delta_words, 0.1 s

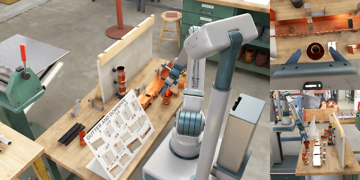R 163 1079 1318, -29 94 18, 53 0 85, 100. Base. Camera 1211, -2 64 77, 100 4 0

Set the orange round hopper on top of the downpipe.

R right 2 down 5 near 1 tipaway 0 B500500500
